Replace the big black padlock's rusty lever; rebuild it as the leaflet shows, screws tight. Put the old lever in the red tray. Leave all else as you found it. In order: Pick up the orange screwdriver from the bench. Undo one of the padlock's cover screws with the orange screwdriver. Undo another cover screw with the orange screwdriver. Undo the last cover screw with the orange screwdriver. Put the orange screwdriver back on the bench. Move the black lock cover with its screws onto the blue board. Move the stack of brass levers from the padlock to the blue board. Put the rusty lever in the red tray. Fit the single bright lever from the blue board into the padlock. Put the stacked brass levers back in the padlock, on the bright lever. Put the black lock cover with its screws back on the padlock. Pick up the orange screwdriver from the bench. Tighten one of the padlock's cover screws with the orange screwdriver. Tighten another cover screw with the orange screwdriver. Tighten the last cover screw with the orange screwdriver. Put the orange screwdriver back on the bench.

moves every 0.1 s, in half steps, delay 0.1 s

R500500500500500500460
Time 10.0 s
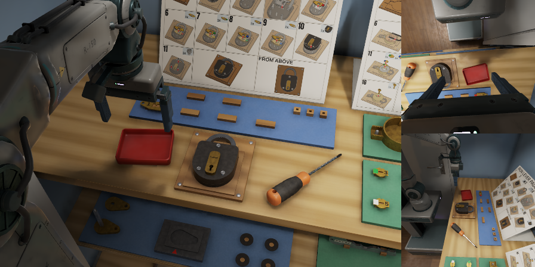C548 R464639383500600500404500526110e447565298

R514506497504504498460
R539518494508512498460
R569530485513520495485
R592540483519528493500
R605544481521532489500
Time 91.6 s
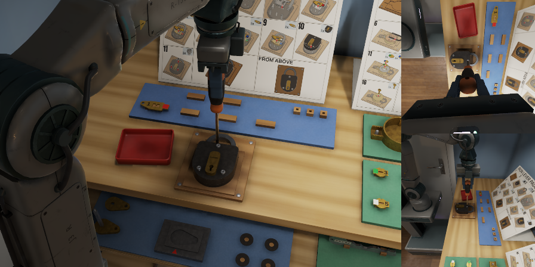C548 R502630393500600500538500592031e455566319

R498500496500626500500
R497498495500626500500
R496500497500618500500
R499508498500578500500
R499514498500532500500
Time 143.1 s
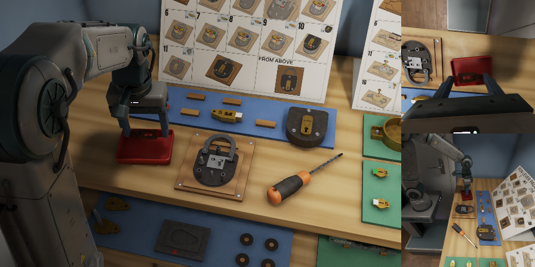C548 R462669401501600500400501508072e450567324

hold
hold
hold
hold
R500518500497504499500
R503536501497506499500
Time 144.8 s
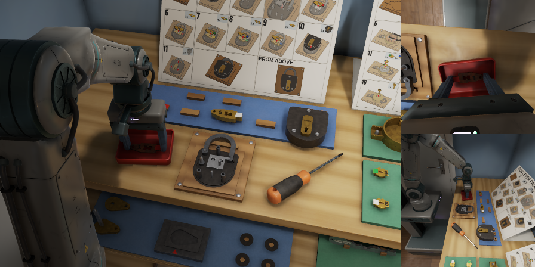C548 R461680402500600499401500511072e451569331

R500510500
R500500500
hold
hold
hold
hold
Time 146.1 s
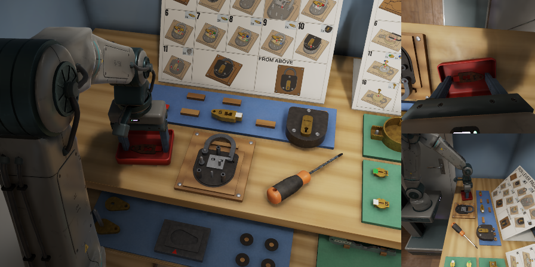C548 R461680402500600499401500511080e451569332

R500452500
R502434513
R504432530500504500500
R507454563500508500500
R510484596500514500504
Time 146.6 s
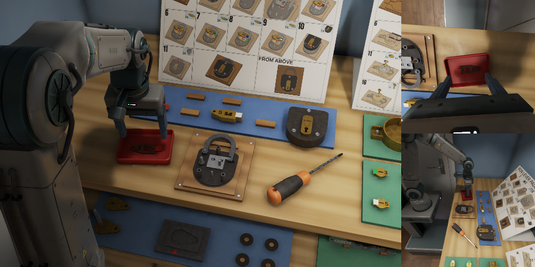C548 R461667406500600500401500513080e451568330

R513508614500516500500
R513514614500516500500
R509520589500514500500
R506530562
R504526530502504499500
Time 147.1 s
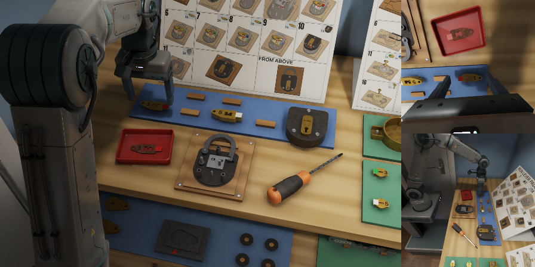C548 R464670431500600498403500525084e452577352

R503512510
hold
hold
R498510496501502502500
R497520495
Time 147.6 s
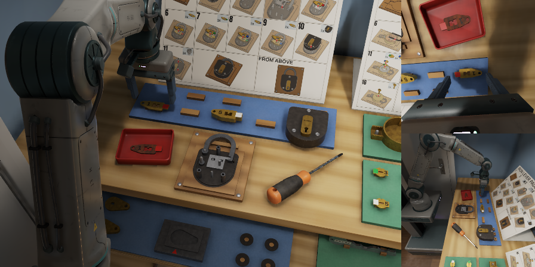C548 R464672433500600499404501526084e452578353

R497524495501502502500
R499520498
R499512498
hold
hold
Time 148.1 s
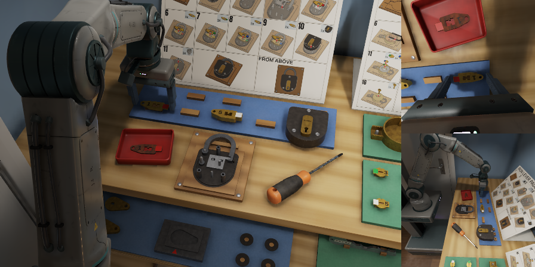C548 R464677432499600500404499528084e453579354

R500500500500500500474
hold
hold
hold
hold
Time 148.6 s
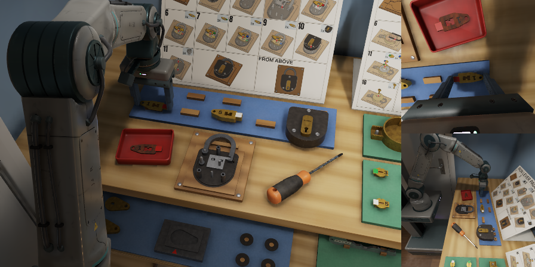C548 R464677432499600500404499528058e453579354

hold
hold
hold
R500496500500500500512
R500494500
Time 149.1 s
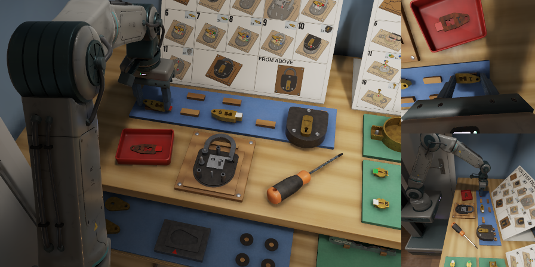C548 R464677432499600500404499528060e453579354

R500492500
R502490499500500500516
R506484499500502500500
R510478497500504500500
R508484498
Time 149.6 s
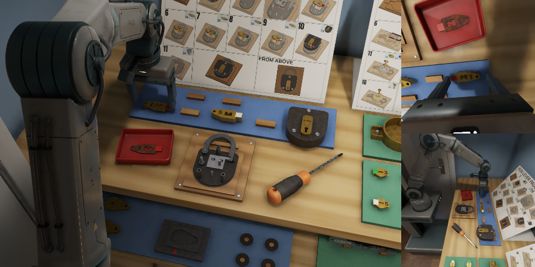C548 R465674432499600500404500528086e453578353

hold
hold
hold
R502510499499500498500
R504522500501498497500
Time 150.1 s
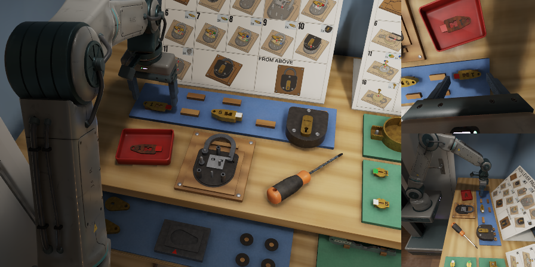C548 R465673432499600500404500529086e453578353

R503526501
R502522499
R500512500
hold
hold
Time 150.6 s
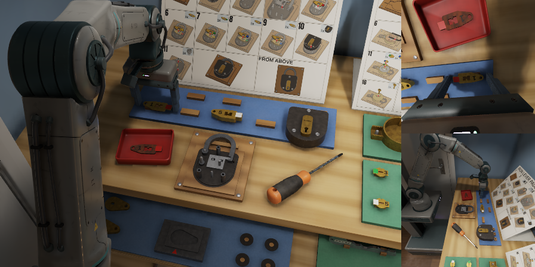C548 R466678432501600500404501528086e453579354

R500500500500500500472
hold
hold
hold
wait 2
R501468497
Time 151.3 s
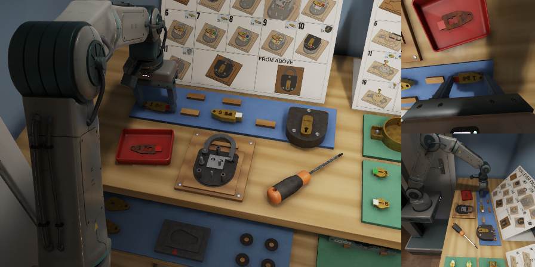C548 R466678432501600500404501528072e453579354

R506442490
R528444459
R554470426498498501500
R572488403
R576494397
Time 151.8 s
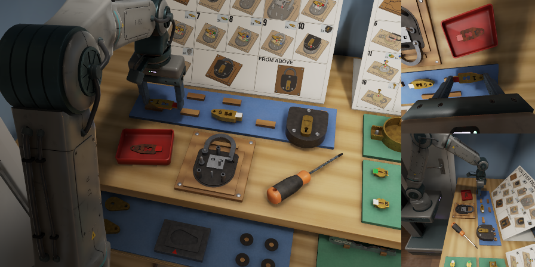C548 R475668419500600500404500528072e455572341

R575500395
R575500395500498500500
R575500395
R570500400
R558508419
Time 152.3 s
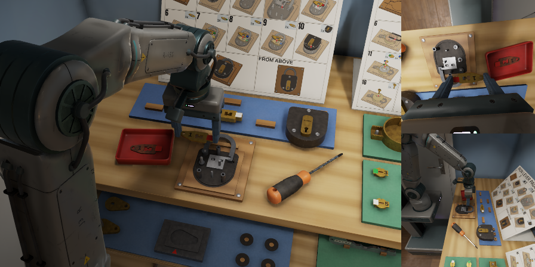C548 R494668393500600501404500527072e456567324

R541514443
R521512471
R506506490499498498500
hold
hold
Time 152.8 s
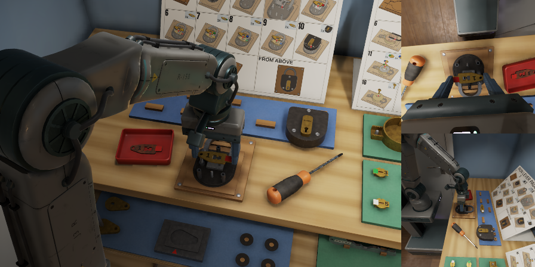C548 R499670385501600500403501526072e457567321

hold
R500504500
R500508500499500503500
R500510500
hold
R500504500
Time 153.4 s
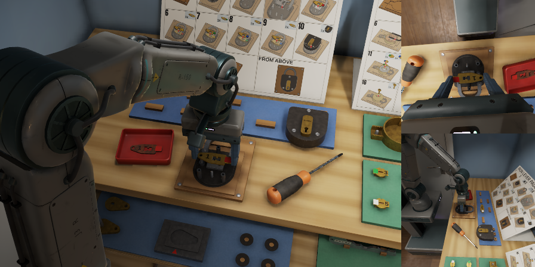C548 R499672385500600500403500526072e457567323

R500504500
R500508500
R500510500
R500510500
R500510500
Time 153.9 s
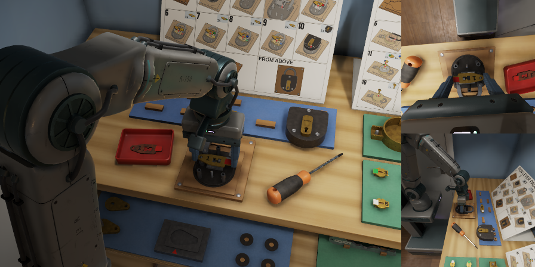C548 R499674385500600500403500526072e458567324

R500512500
R500512500
R500510500
R500508500
R500508500
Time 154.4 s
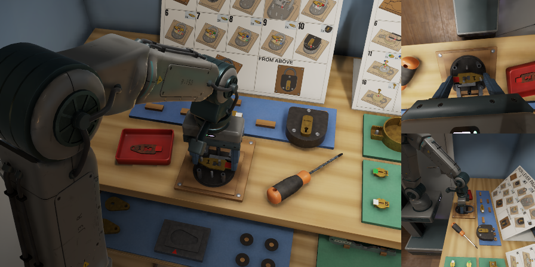C548 R499676385500600500403500526072e458568325

R500506500
R500500500
hold
hold
hold
hold
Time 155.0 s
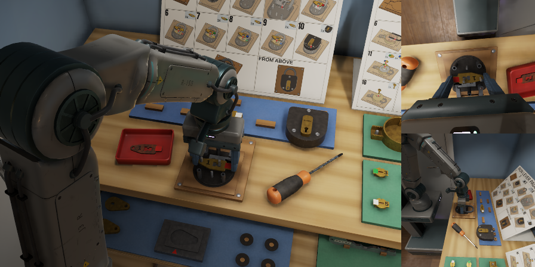C548 R499676385500600500403500526072e458568325

hold
hold
hold
R500502500500500500512
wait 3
R500496500
R501476502
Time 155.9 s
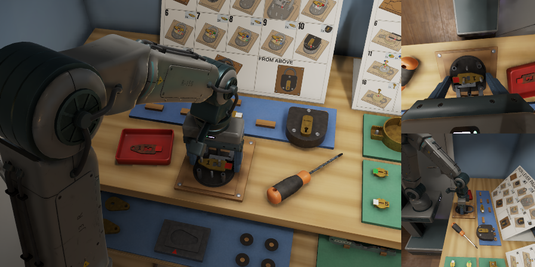C548 R499677385500600500403500526084e458568325

R502454508
R508454534
R515470566
R521488595
R524498605
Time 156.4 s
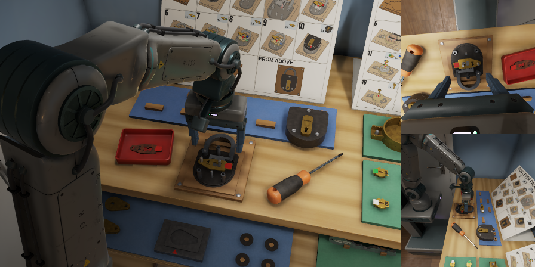C548 R502668397500600500403500526084e460569331

R525502606
R523504603
R517508583502502499500
R513510556
R507508528
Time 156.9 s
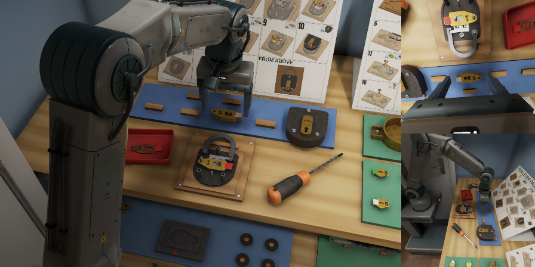C548 R507670420500600499404500526084e466578349

hold
R501500502
R500498500500500500500
hold
hold
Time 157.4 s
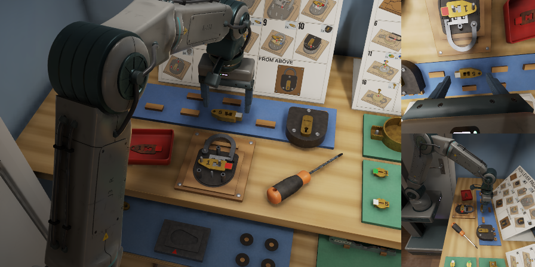C548 R507670421500600500404500527084e466578350

R499516498
R498530496
R499538498
R499532498
R500520500
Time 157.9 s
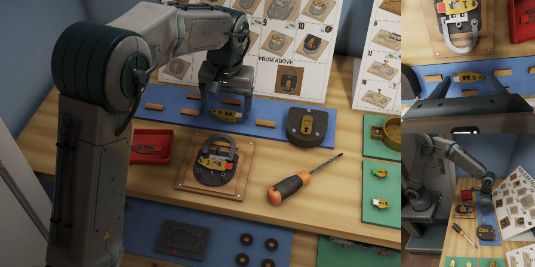C548 R507677421500600500404500527084e467579352

hold
hold
R500498500500500500474
hold
R500500500
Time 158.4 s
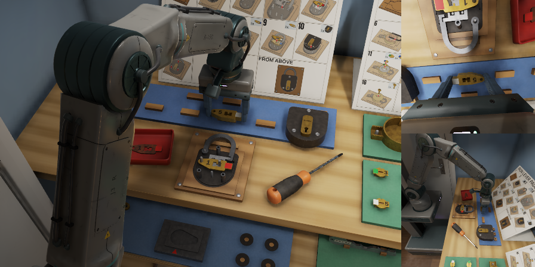C548 R507677421500600500404500527072e467580352

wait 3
R499474498
R498450492
R493446463
R485464431
R481482404500498500500
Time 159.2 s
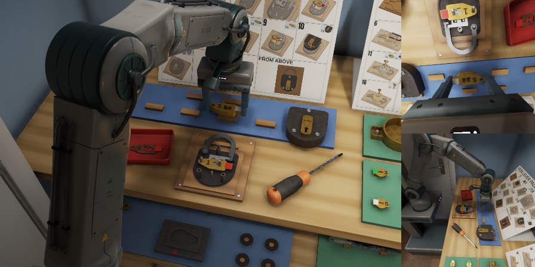C548 R506670416500600500404500527072e464575344

R477492393
R476498391
R477500397
R482508420
R488516445
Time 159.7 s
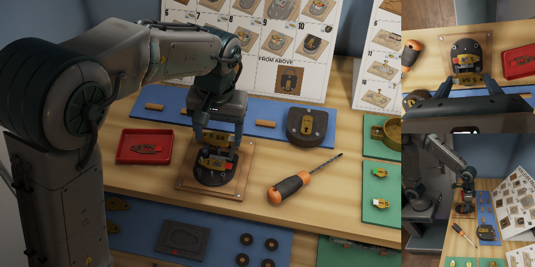C548 R500668390500600500403500526072e458567323

R494514474
hold
hold
hold
R500500500
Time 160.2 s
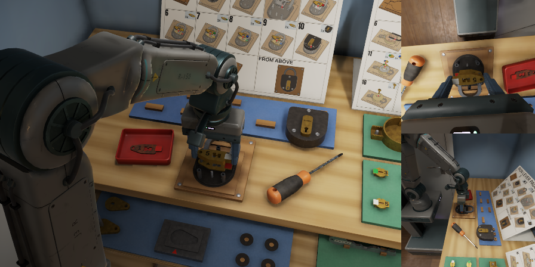C548 R499670385500600500403500526072e457567322

R501504502
R501506502
R501506502
R500504500
R500504500
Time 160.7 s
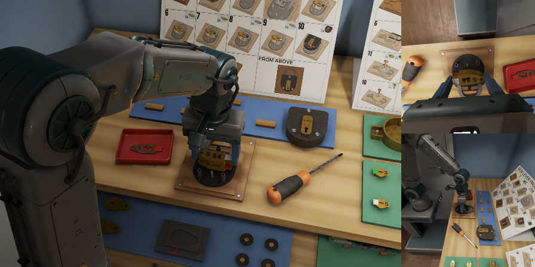C548 R499672385500600500403500526072e457567323

R500504500
R500506500
R500508500
R500508500
R500508500
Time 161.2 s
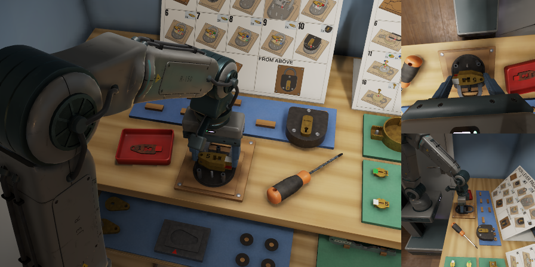C548 R499674385500600500403500526072e458567324

R499510498
R500510500
R500506500
R500504500
R500506500
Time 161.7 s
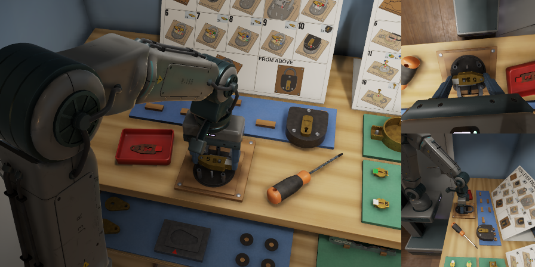C548 R499676385500600500403500526072e458567325

hold
R500506500500498500500
R500500500500500500500
hold
hold
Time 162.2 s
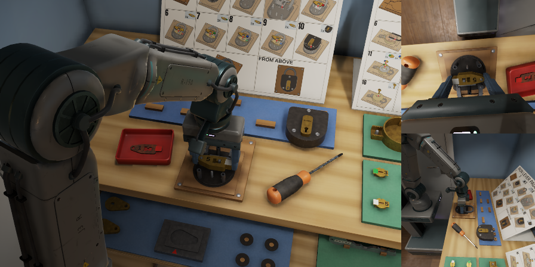C548 R499676385500600500403500526072e458567325

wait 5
R500502500500498500512
hold
hold
hold
R500496500
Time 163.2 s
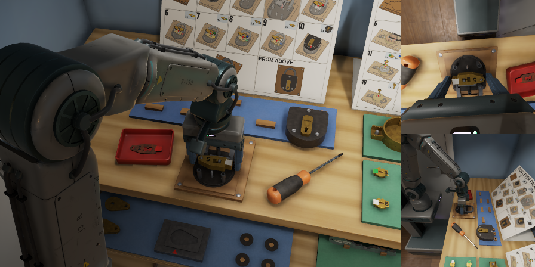C548 R499676385500600500403500525084e458567325

R500470500
R507446505
R539446519
R573466535
R602488547500502500500
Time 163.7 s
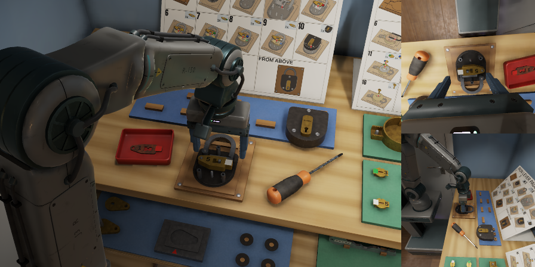C548 R507666389500600500403500525084e460568326

R612498553500502500526
R616504556
R616506558
R617504555
R612504553
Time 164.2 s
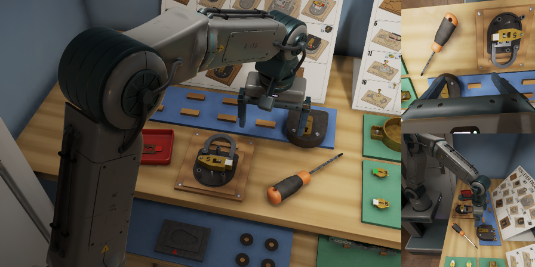C548 R536667403500600499403500526110e476578345

R594506544
R571508534
R539504519
hold
R500500500501502497500
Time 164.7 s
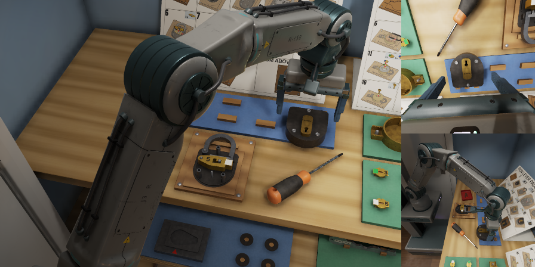C548 R551668410500600500403500525110e487588353

hold
R500500500
R500502500
R501514497501500502500
R503528496501502502500
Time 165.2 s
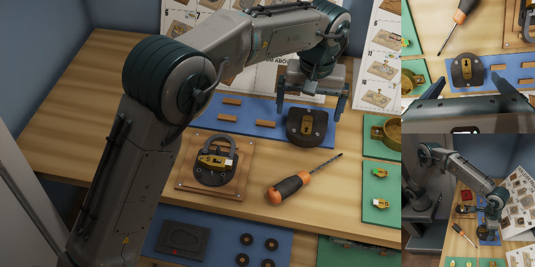C548 R551669410500600500404500526110e486588353

R504534496
R502530499
R500528500
R500526500
R500518500
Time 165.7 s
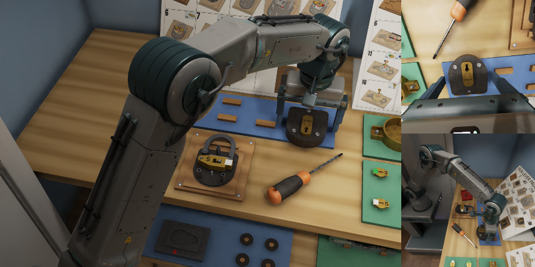C548 R551677409500600500404500527110e488589355

hold
hold
R500500500500500500460
R500500500500500500460
R500500500500500500460
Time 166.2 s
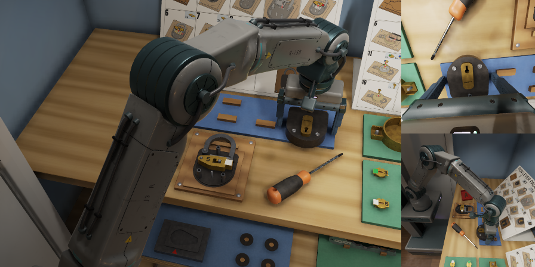C548 R551678409500600500404500527087e488590355

R500500500500500500490
R500500500500500500490
R500500500500500500490
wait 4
R500468500
R494438496
R464430482500500500500
R427450465
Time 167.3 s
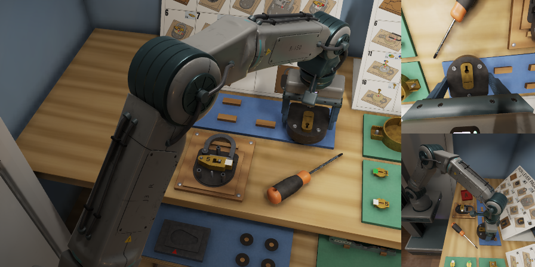C548 R550670409500600500404500527088e485586352

R398474453
R384488447
R379498442498498501500
R377498443
R379496442
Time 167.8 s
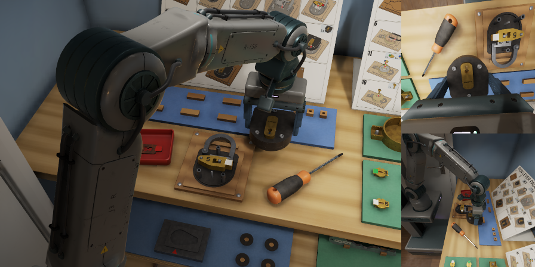C548 R524666397500600500404500527088e466571335

R384498444
R406506456500498500500
R433512469
R465510484
hold
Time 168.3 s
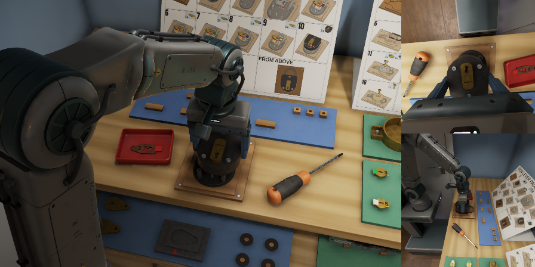C548 R500668385500600500403500526088e456566320

R498498501
hold
hold
R498500501
R499504503
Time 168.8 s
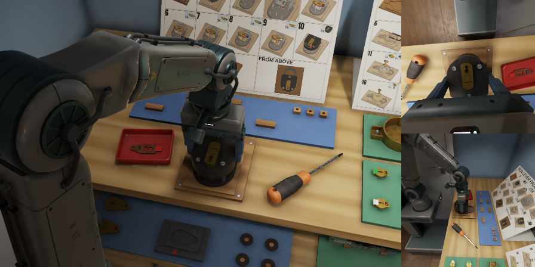C548 R499668385500600500403500526088e457566321

R499506503498500501500
R499506503
R500504500
R500502500
R500502500
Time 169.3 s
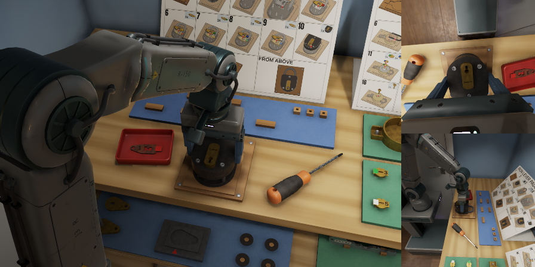C548 R499670386500600499403500526088e457567322

R500506500
R499508498
R500508500
R500508500
R500510500
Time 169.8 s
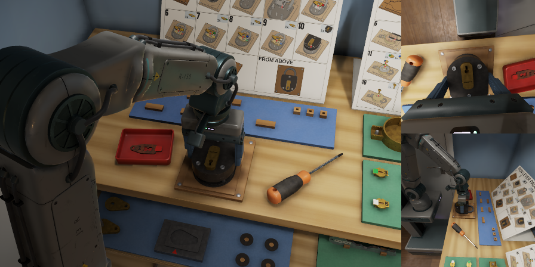C548 R499672386500600499403500526088e458567323

R500510500
R500508500
R499508498
R499508498
R500508500
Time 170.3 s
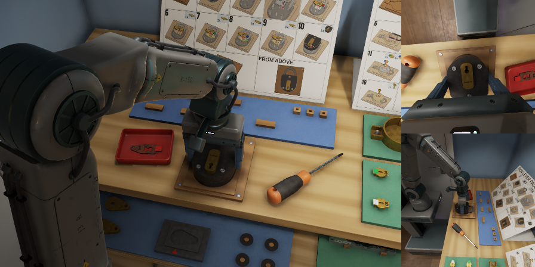C548 R499675386500600499403500526088e458567325

R501506502
R500506500
R500498500
hold
hold
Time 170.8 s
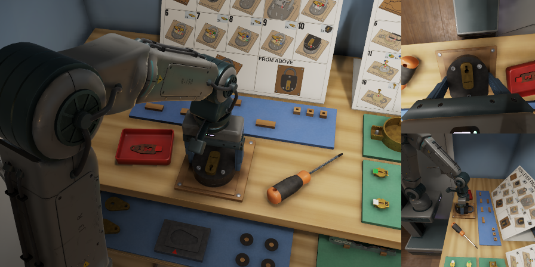C548 R499676386500600499403500526088e458568325

hold
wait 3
R500502500500500500522
hold
hold
hold
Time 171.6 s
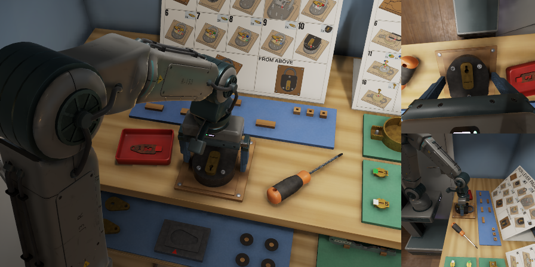C548 R499676386500600499403500526110e459568325

R500496500
R500470500
R505444497503502501500
R527442486512516496500
R552462474522534491500
R578486463533548486500
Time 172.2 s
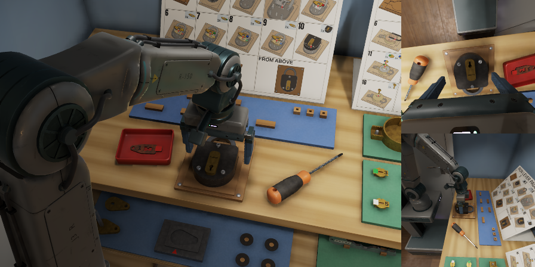C548 R504666384503600507407500536110e456566317

R594500455537556481460
R603508450537560475460
R603508450533560472460
R589506455527552473500
R573504463520542477500
